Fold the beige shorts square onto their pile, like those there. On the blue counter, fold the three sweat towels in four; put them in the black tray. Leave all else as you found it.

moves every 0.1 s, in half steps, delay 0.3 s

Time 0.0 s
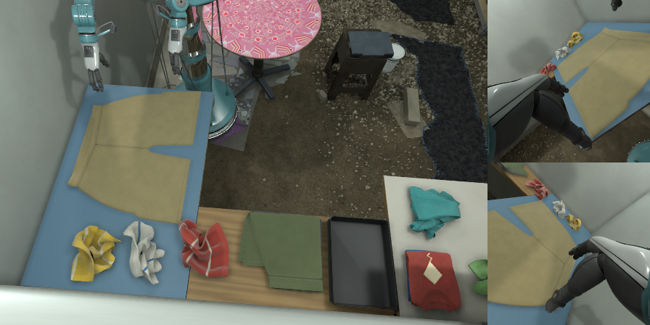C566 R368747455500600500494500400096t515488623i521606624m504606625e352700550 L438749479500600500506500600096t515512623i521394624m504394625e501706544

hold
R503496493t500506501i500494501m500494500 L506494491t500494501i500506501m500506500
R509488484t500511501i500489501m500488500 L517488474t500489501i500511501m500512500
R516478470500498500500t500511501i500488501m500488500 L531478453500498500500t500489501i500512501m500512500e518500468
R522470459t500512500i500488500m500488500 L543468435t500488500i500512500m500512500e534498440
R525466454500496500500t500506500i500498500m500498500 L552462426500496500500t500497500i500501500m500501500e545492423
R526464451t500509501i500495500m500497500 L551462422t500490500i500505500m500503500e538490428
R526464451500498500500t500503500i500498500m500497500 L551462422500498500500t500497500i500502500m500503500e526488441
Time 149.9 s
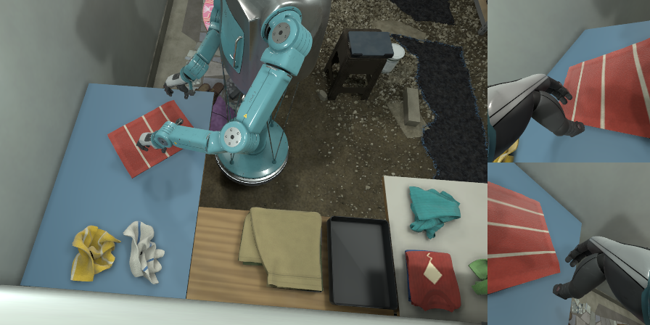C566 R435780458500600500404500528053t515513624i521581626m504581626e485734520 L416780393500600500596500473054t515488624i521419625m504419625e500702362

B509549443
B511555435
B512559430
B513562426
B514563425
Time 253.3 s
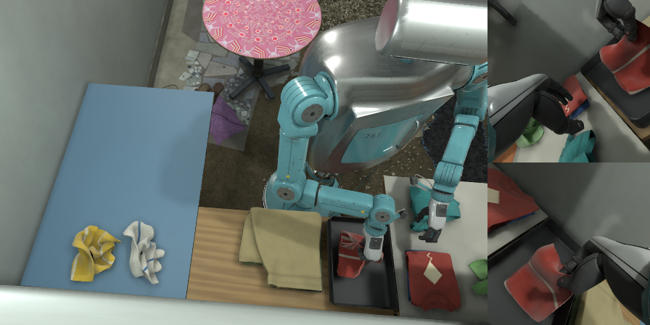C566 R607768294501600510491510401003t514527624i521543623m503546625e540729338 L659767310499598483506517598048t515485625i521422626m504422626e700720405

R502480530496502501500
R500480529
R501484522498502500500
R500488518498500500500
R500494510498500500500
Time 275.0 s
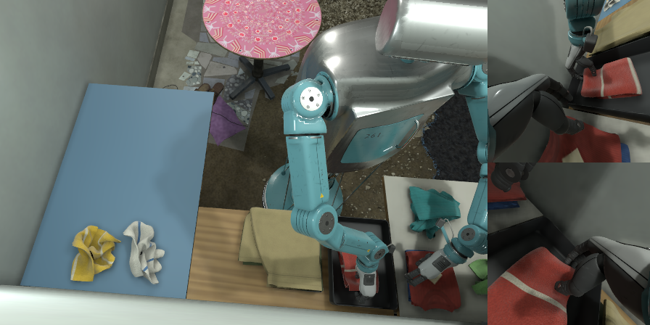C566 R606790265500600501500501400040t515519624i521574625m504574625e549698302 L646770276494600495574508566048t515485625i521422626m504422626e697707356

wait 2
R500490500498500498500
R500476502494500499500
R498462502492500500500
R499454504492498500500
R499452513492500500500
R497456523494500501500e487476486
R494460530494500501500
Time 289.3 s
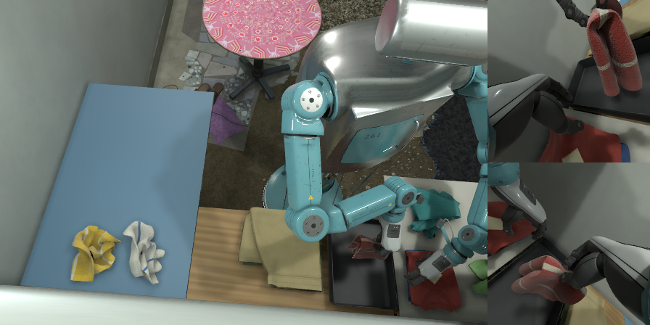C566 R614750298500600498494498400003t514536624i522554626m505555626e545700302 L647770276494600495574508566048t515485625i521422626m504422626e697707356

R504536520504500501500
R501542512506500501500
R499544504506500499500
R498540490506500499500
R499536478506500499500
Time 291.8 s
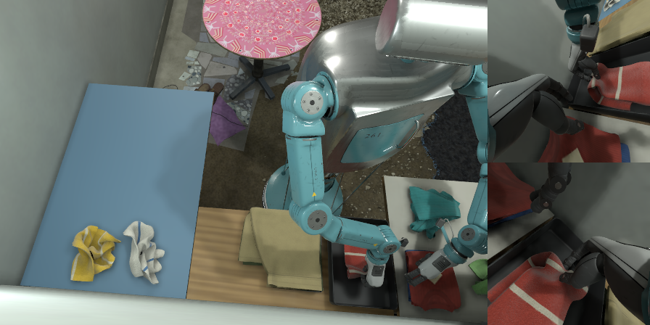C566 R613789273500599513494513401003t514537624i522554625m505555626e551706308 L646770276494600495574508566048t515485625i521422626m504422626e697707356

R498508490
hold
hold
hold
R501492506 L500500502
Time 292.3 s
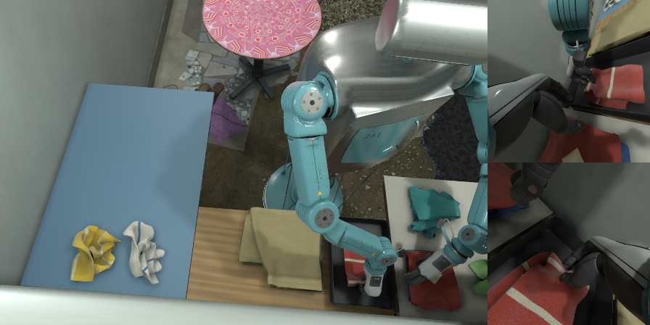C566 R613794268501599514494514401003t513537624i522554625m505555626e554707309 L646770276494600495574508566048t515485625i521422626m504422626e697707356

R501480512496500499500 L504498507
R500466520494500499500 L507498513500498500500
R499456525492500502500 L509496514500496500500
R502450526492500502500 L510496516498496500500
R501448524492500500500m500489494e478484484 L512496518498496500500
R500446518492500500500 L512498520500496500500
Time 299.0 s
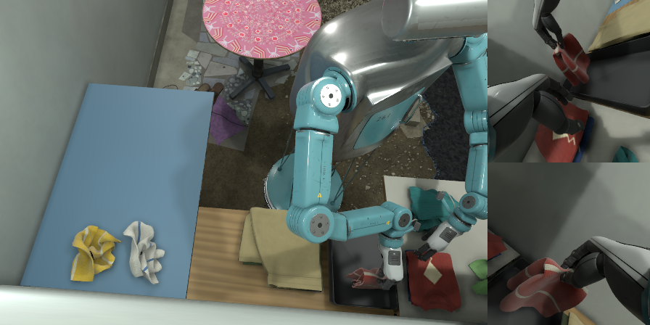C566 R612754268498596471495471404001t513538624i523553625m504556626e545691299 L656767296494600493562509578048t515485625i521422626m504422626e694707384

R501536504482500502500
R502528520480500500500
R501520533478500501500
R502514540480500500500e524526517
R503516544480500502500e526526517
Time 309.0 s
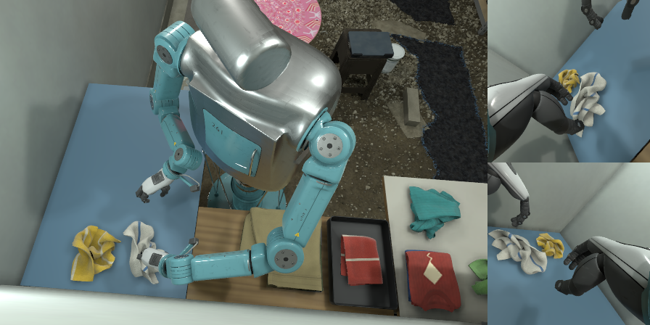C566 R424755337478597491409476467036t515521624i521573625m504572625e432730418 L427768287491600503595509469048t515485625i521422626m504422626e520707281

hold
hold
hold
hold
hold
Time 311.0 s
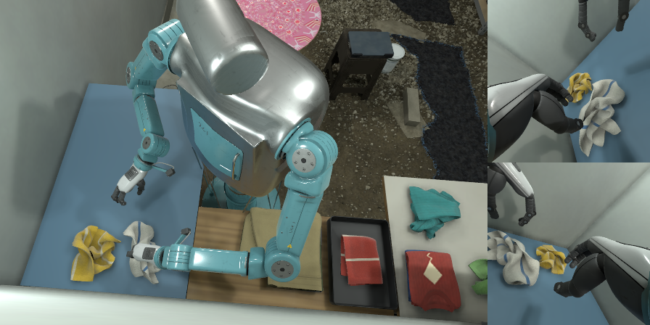C566 R406758335480595475434468432046t515516624i521578626m504577625e411717435 L426766288477597499597523490042t515482625i521425626m504425625e532715281

R479508488497470503500 L520496496502484508500
R479508488497470503500 L520498496502484508500
R478508490495472503500 L520498496500484508500
R478506490495472503500 L520498496500484508500
R479506490497470503500 L520498498500484508500
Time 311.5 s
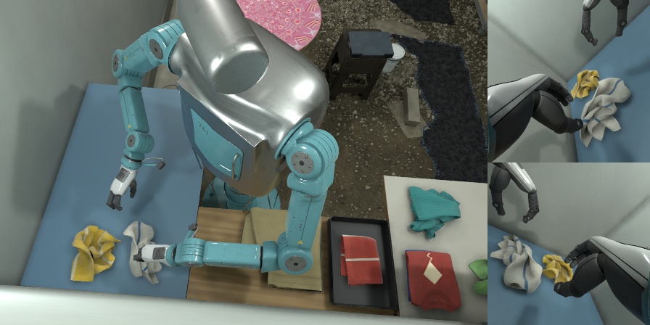C566 R402760332485593467453464419046t515516624i521578626m504577625e404709438 L431765287470595497595530502042t515482625i521425626m504425625e541720286

R479506488497470503500 L520498496500484508500
R479506488497470503500 L520498496500484508500
R479508488495470503500 L522498495500484508500e527514531
R478508490495470503500 L522498497500486508500
R479506490497472503500 L520498496500486508500
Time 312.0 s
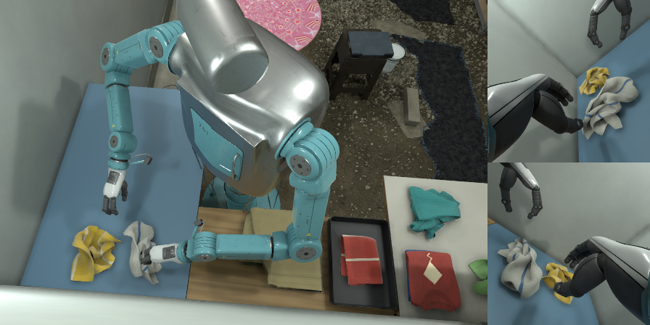C566 R396762329492592461477460411046t515516624i521578626m504577625e398702437 L436764286464593492592537516042t515482625i521425626m504425625e549726295

R484504491498476500500 L516500497500488508500
R488504492498482500500 L512500497499490506500
hold
R498500498 L502500500500498500500
R500500500
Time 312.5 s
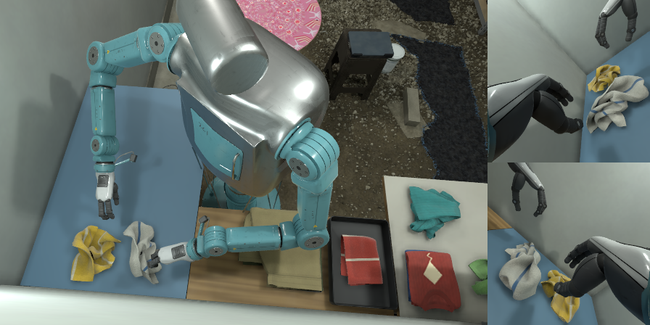C566 R391764326501590456501456410046t515516624i521578626m504577625e391696431 L441764284458590487585544528042t515482625i521425626m504425625e554729303

R500500500500500500500
hold
R500506500 L500504500
R500520500e500520500 L500518500e499524513
R500538500e498536500 L500538500e496544519
R500550500e498548500 L500552502e496554521
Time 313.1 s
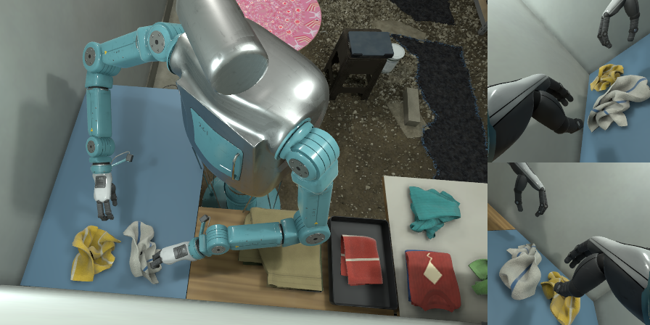C566 R391764326501590456502456410046t515516624i521578626m504577625e391696431 L441764284458590486585544529042t515482625i521425626m504425625e554729304

R500550500e498548498 L498550500e496550517
R500546500e498546500 L500546500e495548515
R500534500e495538503 L500534500e498546511
R500516500e493524506 L500518500e498534509
Le499516506
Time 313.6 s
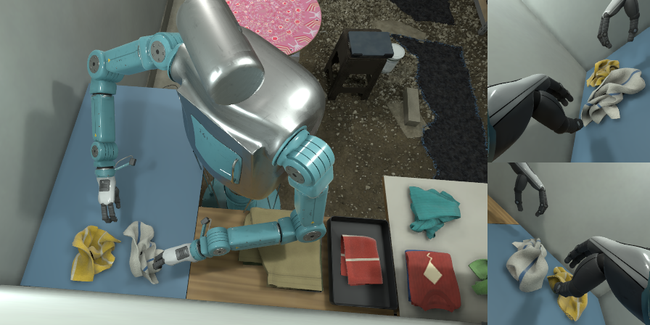C566 R391775326501590456502456410046t515516624i521578626m504577625e391708431 L441775284458590486585544528042t515482625i521425626m504425625e553741309

L500498500
hold
hold
hold
R499502496502498500500t500501500i500499500m500499500 L496502499502494498500t500495500i500505500m500505500
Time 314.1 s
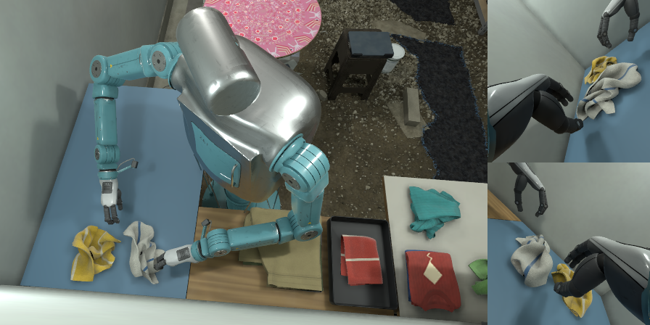C566 R391778326501590456502456410046t515516624i521578626m504577625e390711431 L441778284458590486585544528042t515482625i521425626m504425625e553745310

R500504492504496501500 L491504498503488495500i500506500
R499506488508494500500 L485508497507480492500t500495500m500505500
R499508486513492501500 L483510496508474490500t500493499i500505499m500502499e454512545
R499506484513492501500 L481510496510470488500t500498500i500501500m500501500e450508535
R499508484513490501500 L480510494508470488500m500501500e450506525
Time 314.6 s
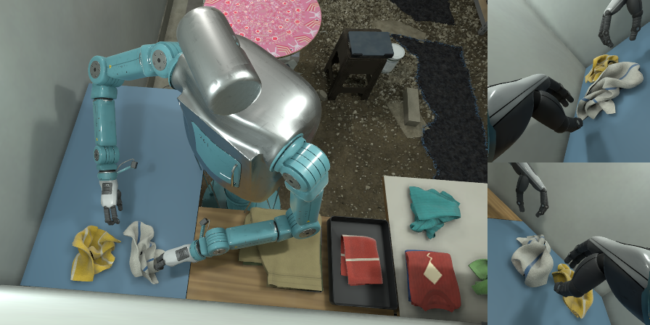C566 R391778325502591458504458409044t515517624i521577626m504576625e388708428 L440778284461591485584541534034t515478625i521429626m504429625e549747315

R499508486513490501500 L480510494508470490500e450502517
R499508484513492501500 L478508494508472490500e449500511
R499508484513492501500 L479510496508472488500e448498505
R501508484513490501500 L479510496508472488500e449496499
R499508484513492501500 L480510494508470490500e447492493
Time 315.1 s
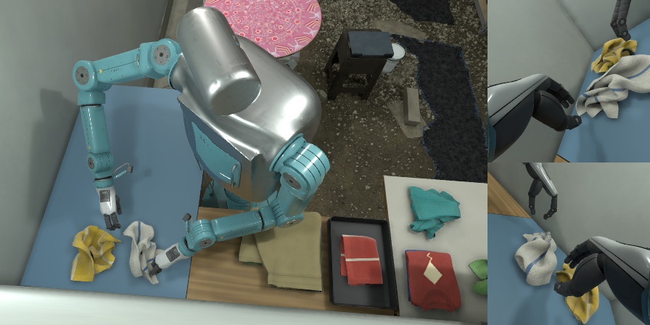C566 R391781321503595468512468406044t515517624i521577626m504576625e382700415 L435781283474595485575530559029t515475625i521431626m504431625e536748321

R499508484513492501500 L480510494510470490500e447488491
R501508485513492501500 L480510494510472490500e446486487
R499506486513492503500 L480508494508472490500e446484485
R499506488511492502500 L483508496506478491500e454486487
R498504490506494501500 L487506497505484493500e467488491
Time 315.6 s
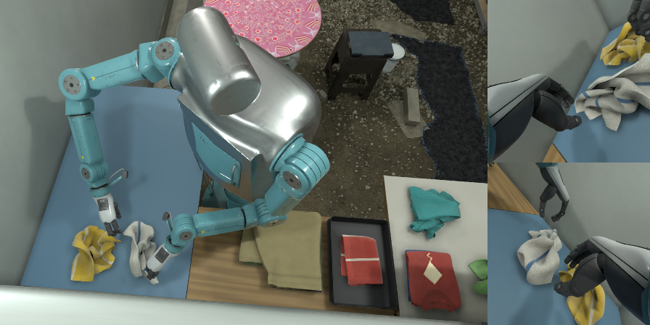C566 R391783317504598481521480404044t515517624i521577626m504576625e380692401 L430784281489599488558516580029t515475625i521431626m504431625e522746320

R499502496504498501500 Le482494494
L498500500502496500500
hold
L500500500500500500500
R500500498 L500500500
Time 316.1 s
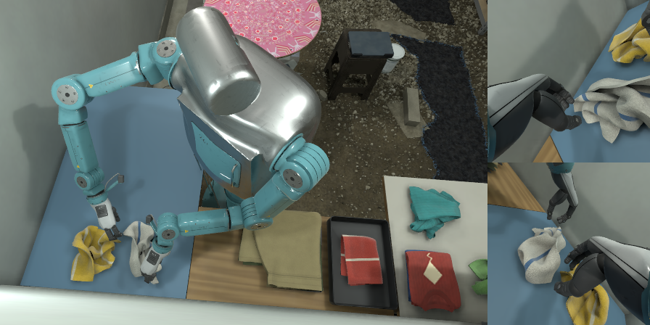C566 R390784316503599487524486404044t515517624i521577626m504576625e381688393 L428786281495599491548510587029t515475625i521431626m504431625e515744318

R500504498 L500502500
R500510500 L500506500e502500489
R500516500 L500512500e504498483
R502522500 L500518498e504498483
R502526500 L500524498e503498485
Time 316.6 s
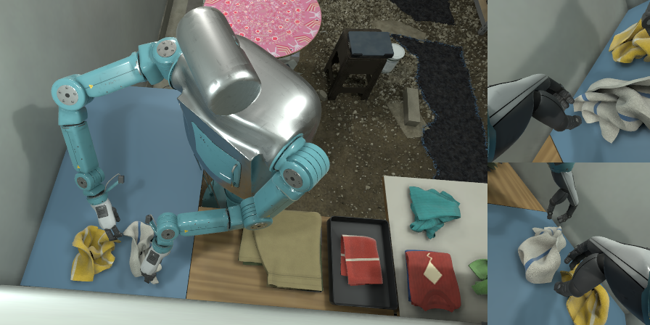C566 R390785316503599487524486404044t515517624i521577626m504576625e381688393 L428786281495599491548510587029t515475625i521431626m504431625e515744317

R502528500 L500524498e501498485
R502528498 L500522498e501496485
R502528500500498500500 L500524498500502500500e501496487
R504528499 L498526498e499496488
R506526499 L495526497e496496489
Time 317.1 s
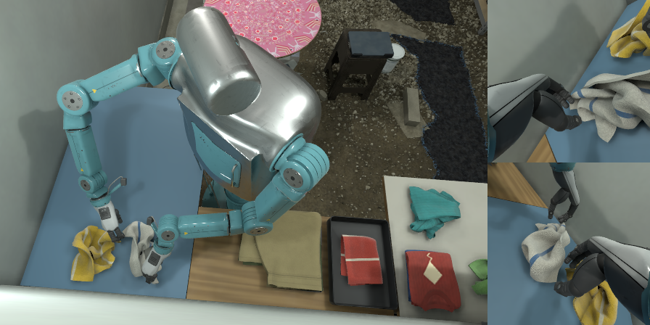C566 R391792315504599487524486404044t515517624i521577626m504576625e383694392 L427792280495599491547510587029t515475625i521431626m504431625e515743313

R510520500 L495522497e495496487
R510512500 L498516498e495496487
R510506500 L498508500e496496491
hold
hold
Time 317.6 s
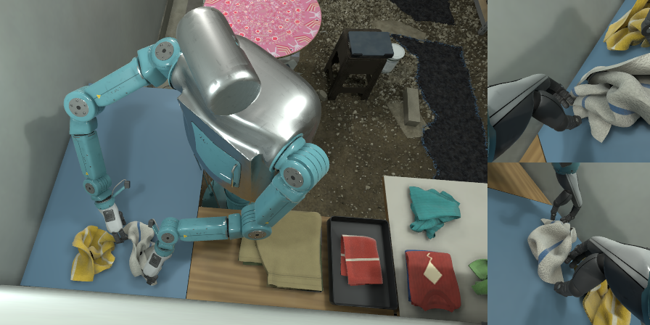C566 R392797315504599487525486404044t515517624i521577626m504576625e385699391 L427798280495599491548510587029t515475625i521431626m504431625e514742310

R500500500
hold
hold
hold
hold
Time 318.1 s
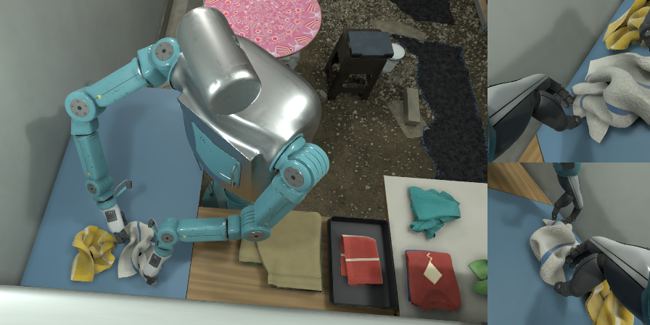C566 R393797315504599487525486404044t515517624i521577626m504576625e385700391 L426798280495599491548510587029t515475625i521431626m504431625e514742309

L502500500
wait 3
Rt500505500i500495500m500495500 Lt500495500i500506500m500505500
hold
Ri500495500m500495500 Lt500495500i500506500m500505500
Rt500504500i500494500m500495500 Lt500495500i500506500m500505500
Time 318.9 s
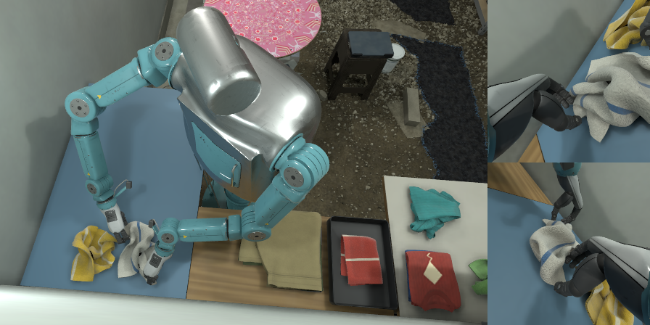C566 R393797315504599487525486404044t515517624i521577626m504576625e385700391 L427798280495599491548510587029t515475625i521431626m504431625e514742309

Rt500504500m500495500 Lt500495500i500506500m500505500
Rt500504500i500494500m500495500 Lt500495500i500507500m500505500
Rt500504500i500494500m500495500 Lt500494499i500507499m500505500
Rt500504500i500494500m500495500 Lt500494499i500508499m500505500
Rt500504500i500494500m500495500 L500502500t500495500i500507499m500505500
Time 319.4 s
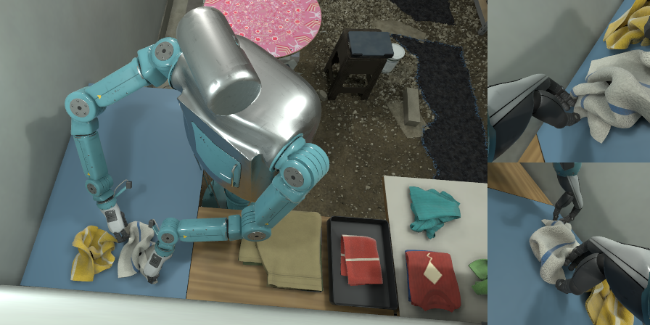C566 R393797315504599487525486404029t515524624i521568626m504568625e385700391 L427798280495599491548510587013t516468625i521440626m504439625e514742309

Rt500505500i500494500m500495500 Lt500496500i500506500m500505500
Rt500505500i500494500m500495500 Lt500496500i500506499m500505500
Rt500505500i500494500m500495500 Lt500495500i500506499m500505500
Rt500505500i500494500m500494500 Lt500494500m500505500
Rt500505500i500493500m500494500 Lt500493500m500505500
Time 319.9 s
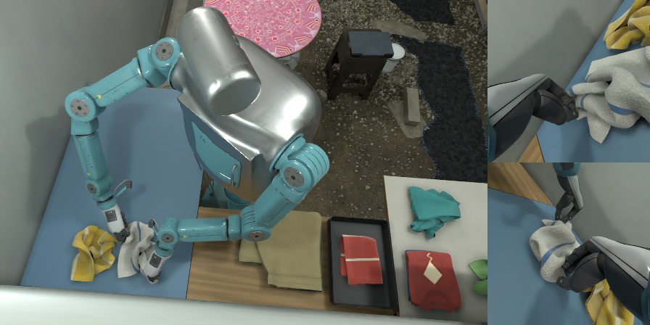C566 R393797315504599487525486404013t515531624i521558626m504560626e385700391 L427798280495599491548510587000t515461625i521448626m504447626e514742309

Rt500505500i500493499m500494500 Lt500493499
Rt500505500i500494499m500494500 Lt501487495i499508497m500504498
Rt499505500m500494500 Lt503473489i497515493m501509495
Rt500506499 Lt505465484i497520489m501512493
Rt500507499 Lt505467485i496519490
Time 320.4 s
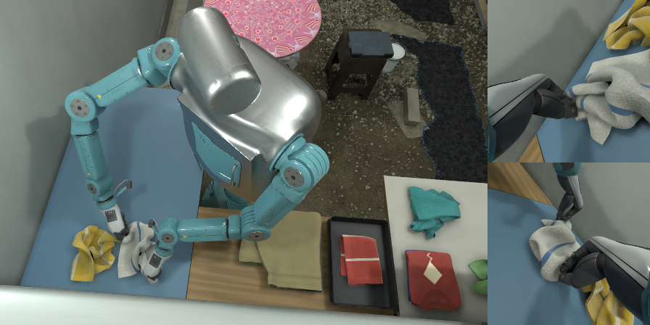C566 R393797315504599487525486404000t516537625i521550626m504552626e385700391 L427798280495599491548510587000t514459626i522452625m504452626e514742309

Rt500507499
Rm500499499
Rt500507499
Rt501512495i498492497m500495497
Rt503523490i497485494m501492496
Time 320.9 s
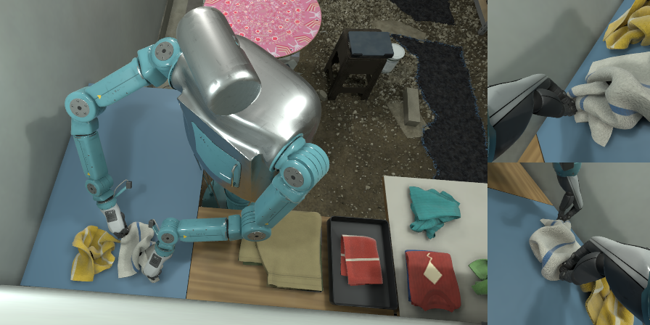C566 R393797315504599487525486404000t515540625i522550626m504548626e385700391 L427798280495599491548510587000t513453624i522453625m505451627e514742309

Rt504531484i497479490m501489494
hold
Rm500490494
Ri497479490
hold
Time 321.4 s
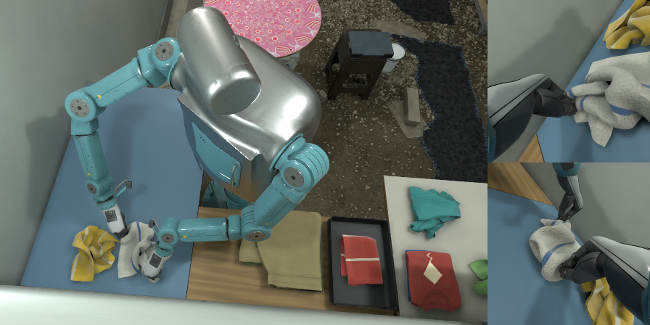C566 R393797315504599487525486404000t515544624i522550625m506546625e385700391 L427798280495599491548510587000t513453624i522453625m505451627e514742309

hold
Rt500499500i500501500m498505500
hold
Rt501503499i500498499m499503500
Rt504530485i497477489m501488494
hold
Rt504528486m501488495
hold
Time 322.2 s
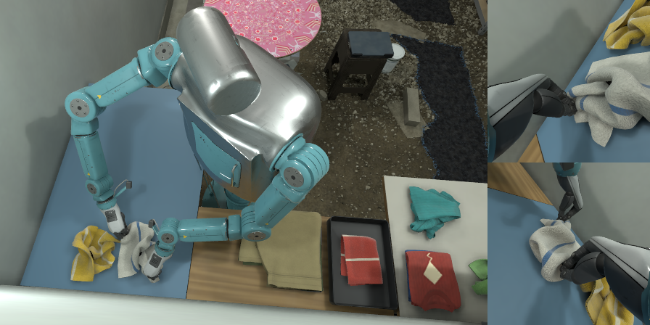C566 R393797315504599487525486404000t515543624i522552626m504549625e385700391 L427798280495599491548510587000t513453624i522453625m505451627e514742309

hold
hold
hold
hold
hold
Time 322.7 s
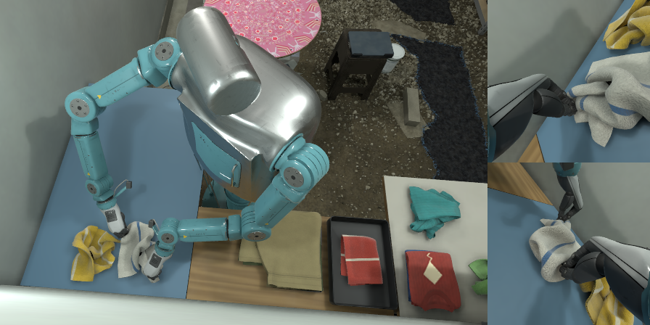C566 R393797315504599487525486404000t514546623i522550626m505546625e385700391 L427798280495599491548510587000t513453624i522453625m505451627e514742309

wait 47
R500494500 L500494500
R500488500 L500488500
R498482502 L502482502
R498478502 L502478502500498500500
R498476502 L502476502
R498476500 L502476502
R498480502500502500500t501499500i499499499m499504500 L502480502
R498484502t500498500i500501500 L500484500
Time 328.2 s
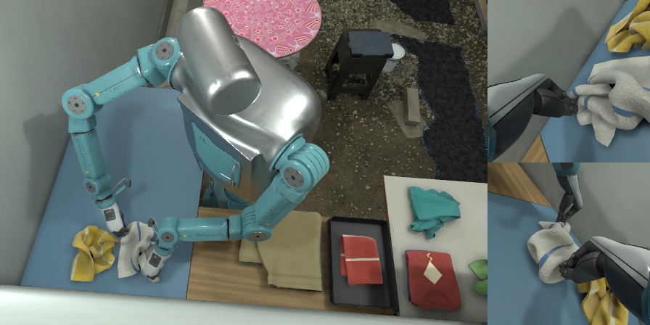C566 R393793315504599487525486404000t514546623i522550626m505546625e383696392 L427793280495599491548510587000t513453624i522453625m505451627e515742309

L500492500
Rt500500499i500498499m499502500 Lt501504500i500496501m499498499
Rt500501499i500497499
Lt501504499i501496501m498498499
Lt501501499i501499500m499499500
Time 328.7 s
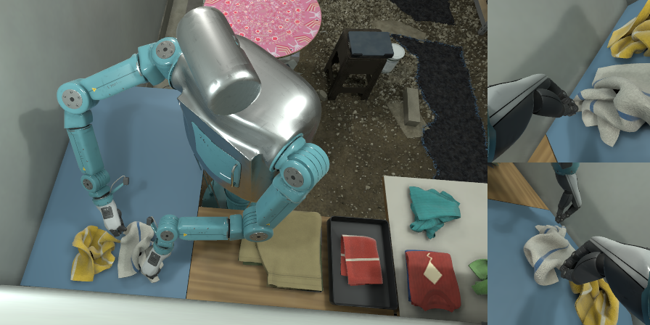C566 R393789316503599487524486404000t515544623i522553626m504549625e382693393 L428790280495599491548510587000t513453624i522453625m505451627e515742309

Lt501498499i500501500m499500500
Lt501497499m500501500
R500498500500502500500t500499500i500499500m500501501 L500494500t501498500i500501500m500500499
R498496500502508500500t500492501i500506501m499508502 L498482500500506500500t500508501i501492501m499492501
R496494501502514500500t500481501i501516501m499513501 L494470499502512500500t500521501i502481501m500479502
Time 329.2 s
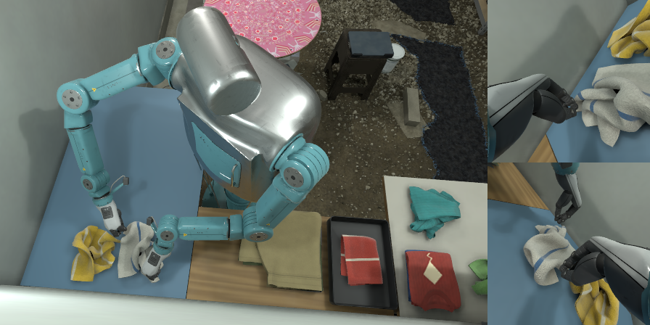C566 R393789316503599487524486404000t514544623i522552626m503550625e382693393 L428790280495599491547510587000t513457623i523449626m503449626e515742309

R496490501504522501500t500478500i501520500m500519500 L487460499502518500500t501522501i501474501m500478501
R496492501506528501500t500484500i499514499m501515499 L481458498503522497500t501520500i500481499m501485499
R496494501508530500500i499508499m501510500 L477466499503524497500i498489498m501491498
R496498501508530500500m501504500 L473476498503526497500
R498498500506530499500i499501500 L473486498502526498500
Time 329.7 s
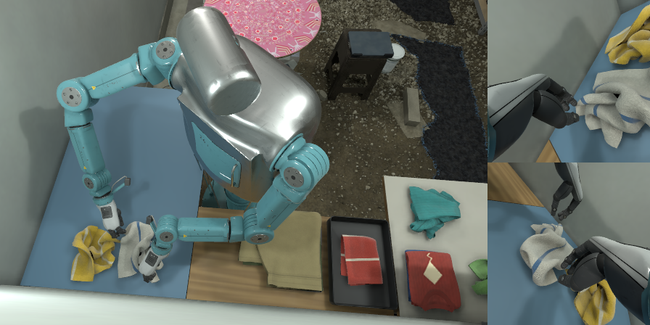C566 R392788316502599489512489401026t514526624i523568627m503565626e381693396 L426783280495600492556509582031t514475625i524430627m503429627e515741305

R500500500506530499500 L471488498502528500500t501500500i499500500m501500500e487482470
R500500500508530498500t501501501 L467490497502528500500i499500500
R500500498508530498500i500499500 L462492496502528498500
R498500498508530498500 L456494497502528498500
R498500500506526499500 L456496497502526500500
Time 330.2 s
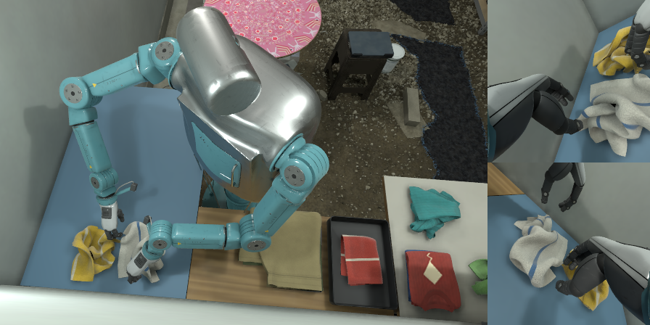C566 R391787316500600495485495401036t514521624i521572626m504572626e382697399 L418778280495600496574506567045t515483624i522423626m504423625e512737298

R500500500504522501500 L465498497502520500500
R502500500504514501500 L477498499502514500500
R500500500502506500500 L488498501500506500500
R500500500500502500500
hold
